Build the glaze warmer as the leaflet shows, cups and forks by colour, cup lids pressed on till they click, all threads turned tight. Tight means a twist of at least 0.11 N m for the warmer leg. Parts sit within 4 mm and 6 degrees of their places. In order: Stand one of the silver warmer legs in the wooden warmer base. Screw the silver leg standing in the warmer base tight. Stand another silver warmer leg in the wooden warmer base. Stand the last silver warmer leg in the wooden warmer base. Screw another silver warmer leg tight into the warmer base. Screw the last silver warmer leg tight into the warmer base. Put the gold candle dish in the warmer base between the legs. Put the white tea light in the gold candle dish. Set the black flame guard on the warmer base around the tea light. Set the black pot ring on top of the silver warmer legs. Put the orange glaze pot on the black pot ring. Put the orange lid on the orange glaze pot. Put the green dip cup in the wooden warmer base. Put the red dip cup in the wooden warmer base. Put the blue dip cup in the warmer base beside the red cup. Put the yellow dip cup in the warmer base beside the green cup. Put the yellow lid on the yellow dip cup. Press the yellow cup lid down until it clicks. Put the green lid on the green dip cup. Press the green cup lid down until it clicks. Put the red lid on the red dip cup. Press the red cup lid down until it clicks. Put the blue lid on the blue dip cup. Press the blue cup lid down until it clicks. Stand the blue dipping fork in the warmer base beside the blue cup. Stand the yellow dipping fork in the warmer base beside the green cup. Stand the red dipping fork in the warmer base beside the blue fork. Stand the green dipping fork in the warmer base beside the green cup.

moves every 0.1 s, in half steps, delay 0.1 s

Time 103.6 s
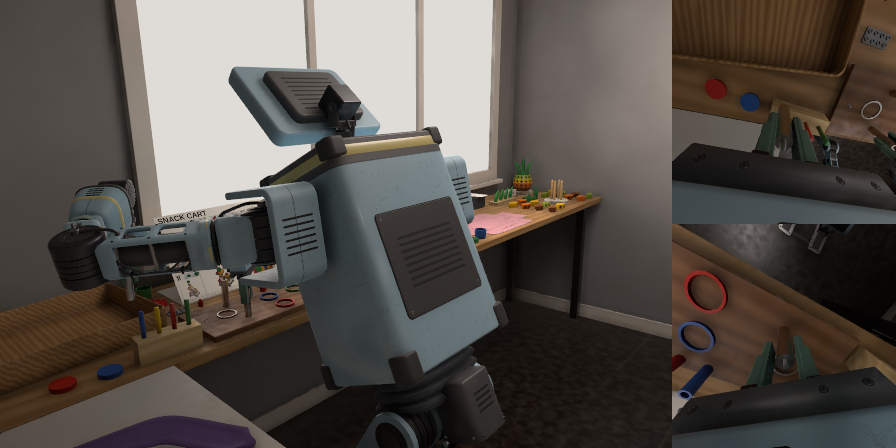C513 R432628583500600500499500400027e500572620 L367599542500600500574500568019e382560469

R501500499501392501500
R501500499500392500500
R500500500500392500500
R500500500500392503500
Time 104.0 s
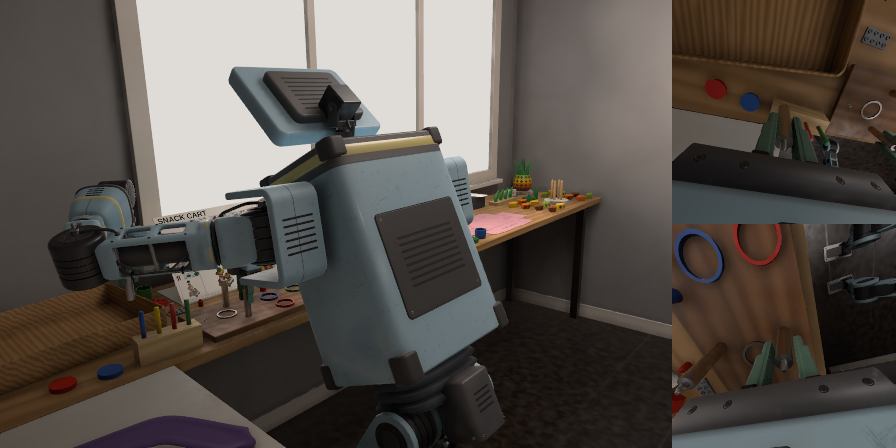C513 R432628583500600500573500432027e499570621 L367599542500600500574500568019e382560469

R501500499499390501500
R501500499500392500500
R500500500501392501500
R501500501500392503500
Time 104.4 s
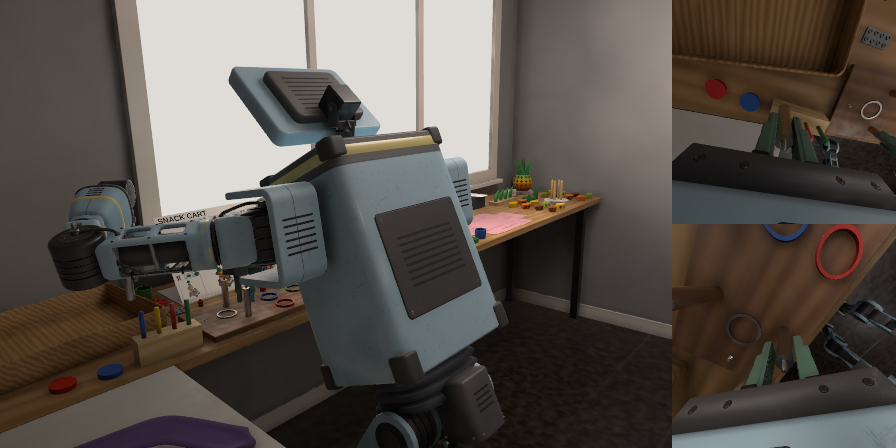C513 R432628582500600500600500507027e499568621 L367599542500600500574500568019e382560469

R501498501499392501500
R503500500500392500500
R501500499501392501500
R500500500501390501500
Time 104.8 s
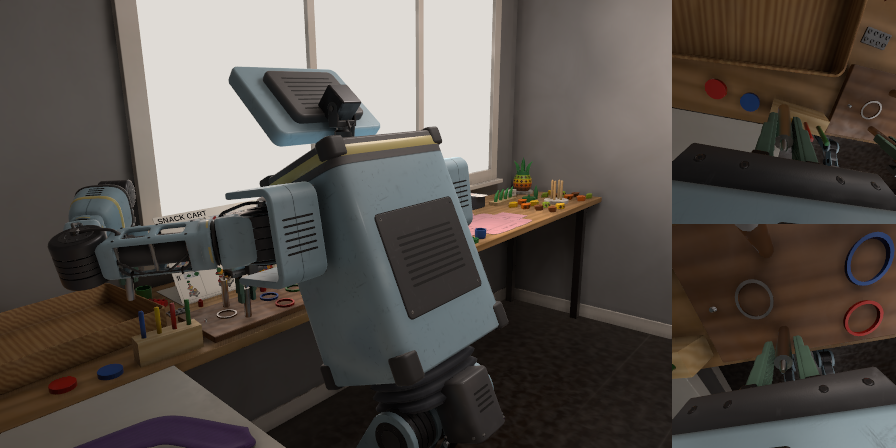C513 R432628582500600500563500578027e499566621 L367599542500600500574500568019e382560469

R500500503501390501500
R500500503500392500500
R501500501500416500500
R500500500500460500500
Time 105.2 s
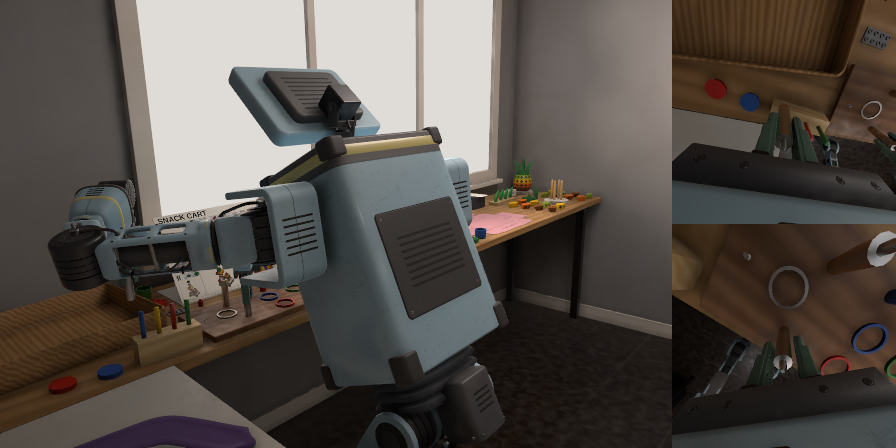C513 R432628583500600500488500599027e499565621 L367599542500600500574500568019e382560469

hold
hold
R500500500500500500485
hold
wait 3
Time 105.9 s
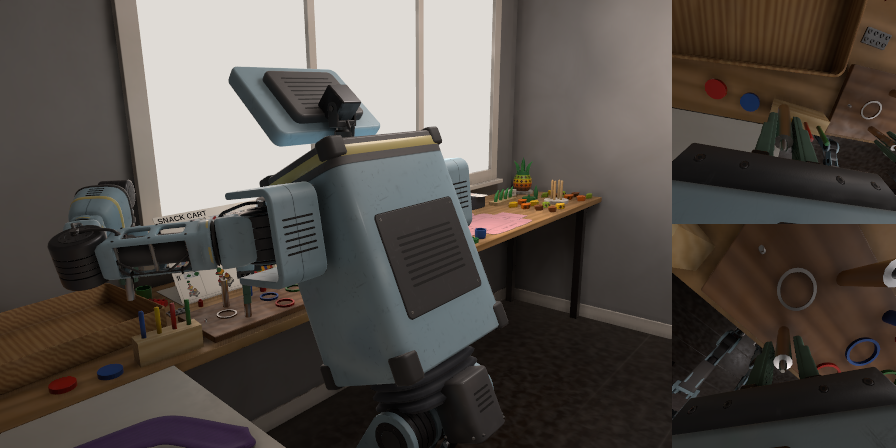C513 R432628583500600500478500598027e499564621 L367599542500600500574500568019e382560469

hold
R500500500
hold
R500500500499526501492
